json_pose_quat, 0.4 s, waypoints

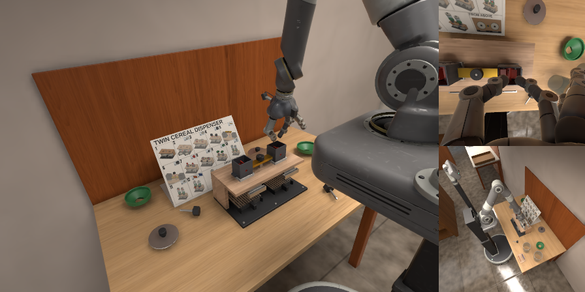R 490 -92 260, 22 -9 -97, -2 -100 9, 12, tips 0 -19 176, 30 117 163, 0 17 178, -30 117 163. Base. Camera -93 524 678, 76 -44 -48, -54 -84 -8
{"arm": {"position": [0.490, -0.092, 0.260], "rotation": [0.047, 0.993, -0.003, 0.109], "gripper": 0.012, "thumb": [0.000, -0.019, 0.176], "index": [0.030, 0.117, 0.163], "middle": [0.000, 0.017, 0.178], "ring": [-0.030, 0.117, 0.163]}, "base": [0.000, 0.000, 0.000]}

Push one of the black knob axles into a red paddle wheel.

{"arm": {"position": [0.493, -0.072, 0.264], "rotation": [0.054, 0.993, 0.013, 0.108], "gripper": 0.038, "thumb": [0.000, -0.034, 0.176], "index": [0.030, 0.125, 0.157], "middle": [0.000, 0.032, 0.178], "ring": [-0.030, 0.124, 0.157]}}
